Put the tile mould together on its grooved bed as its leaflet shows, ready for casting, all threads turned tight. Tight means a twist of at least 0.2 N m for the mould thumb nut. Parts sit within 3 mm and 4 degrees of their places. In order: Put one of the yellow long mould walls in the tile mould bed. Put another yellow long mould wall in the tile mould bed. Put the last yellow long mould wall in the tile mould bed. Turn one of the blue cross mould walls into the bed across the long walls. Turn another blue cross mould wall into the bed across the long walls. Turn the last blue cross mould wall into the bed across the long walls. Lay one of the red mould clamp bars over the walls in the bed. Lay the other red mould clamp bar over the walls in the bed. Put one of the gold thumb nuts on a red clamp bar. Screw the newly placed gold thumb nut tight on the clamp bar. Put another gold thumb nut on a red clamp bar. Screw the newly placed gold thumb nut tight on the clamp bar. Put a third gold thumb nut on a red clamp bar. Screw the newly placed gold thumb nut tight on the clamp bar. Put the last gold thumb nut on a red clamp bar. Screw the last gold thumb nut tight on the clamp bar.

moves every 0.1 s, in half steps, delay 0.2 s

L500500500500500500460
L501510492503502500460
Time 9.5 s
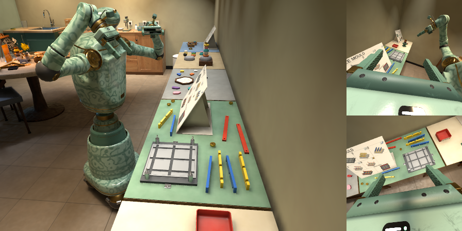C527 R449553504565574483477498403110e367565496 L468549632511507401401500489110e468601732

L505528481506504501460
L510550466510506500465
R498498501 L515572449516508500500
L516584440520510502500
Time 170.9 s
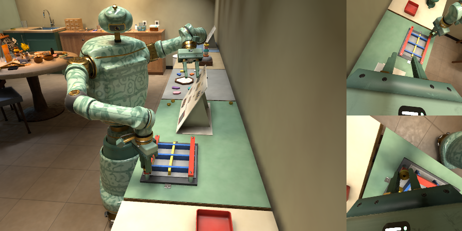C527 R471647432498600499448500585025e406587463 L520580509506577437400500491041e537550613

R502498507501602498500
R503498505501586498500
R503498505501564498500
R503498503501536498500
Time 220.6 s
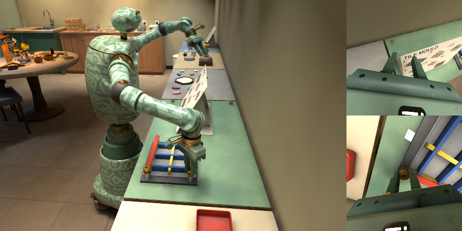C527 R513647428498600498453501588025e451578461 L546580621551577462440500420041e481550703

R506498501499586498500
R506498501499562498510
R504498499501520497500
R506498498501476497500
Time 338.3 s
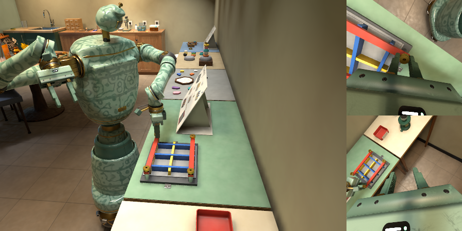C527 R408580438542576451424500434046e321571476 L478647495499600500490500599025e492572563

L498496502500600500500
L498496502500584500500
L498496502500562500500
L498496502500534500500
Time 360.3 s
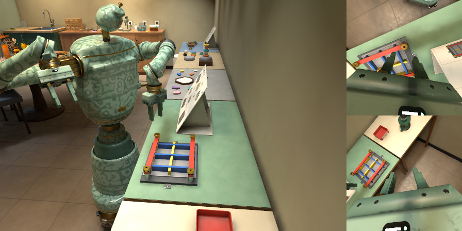C527 R408580438542576451424500434046e321571476 L478622495500600500565500576046e491557565

hold
L498500500
hold
hold
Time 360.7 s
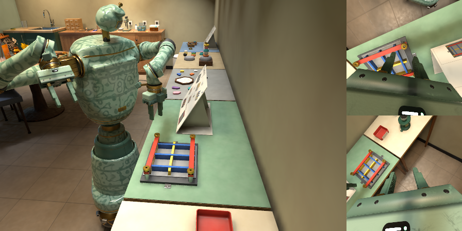C527 R408580438542576451424500434046e321571476 L478622495500600500565500576046e491556566

hold
hold
hold
hold
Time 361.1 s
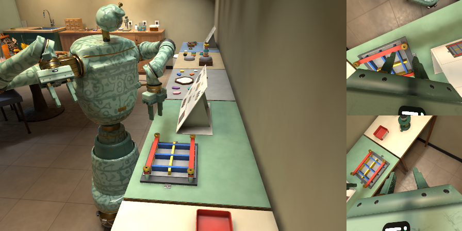C527 R408580438542576451424500434046e321571476 L478622495500600500565500576046e491556565

done
